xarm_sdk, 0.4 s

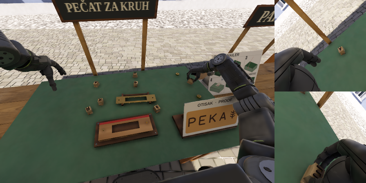R 596 -492 52, 0 0 -100, 86 50 0, 23, tips 13 21 105, 20 56 106, 5 56 105, -8 34 50, -18 33 45. L 503 242 239, -1 0 -100, -100 0 1, 81, tips 13 11 103, 20 -89 104, 5 -90 105, -8 -33 56, -18 -32 50. Base. Camera 134 -16 504, 67 -13 -73, -19 -98 0
right.set_servo_cartesian([596.2, -491.9, 52.2, -179.9, -0.1, 120.3])
right.set_gripper_position(242)
right.move_thumb(12.9, 20.7, 104.5)
right.move_index(19.9, 56.3, 105.7)
right.move_middle(4.9, 56.3, 105.1)
right.move_ring(-7.9, 33.5, 49.8)
right.move_little(-17.6, 32.7, 44.9)
left.set_servo_cartesian([503.2, 241.5, 239.3, 179.7, -0.1, -89.7])
left.set_gripper_position(850)
left.move_thumb(12.7, 10.6, 103.2)
left.move_index(19.8, -88.9, 104.3)
left.move_middle(5.3, -89.5, 105.2)
left.move_ring(-8.2, -33.2, 56.1)
left.move_little(-18.0, -32.5, 50.3)
base.move(0.0, 0.0, 0.0)

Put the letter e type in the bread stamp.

right.set_servo_cartesian([547.8, -445.4, 97.2, -180.0, 0.1, 122.7])
right.set_gripper_position(85)
right.move_thumb(14.7, 38.8, 99.2)
right.move_index(18.8, 46.7, 103.3)
right.move_middle(5.2, 48.1, 101.6)
right.move_ring(-7.9, 34.5, 47.8)
right.move_little(-17.6, 33.6, 43.5)
left.set_servo_cartesian([500.9, 241.3, 240.4, 179.8, -0.1, -89.7])
left.move_thumb(12.6, 10.3, 103.3)
left.move_index(19.9, -89.0, 104.3)
left.move_middle(4.9, -89.5, 105.3)
left.move_ring(-8.3, -33.3, 55.8)
left.move_little(-17.0, -31.8, 50.9)
base.move(0.1, -0.1, 0.0)
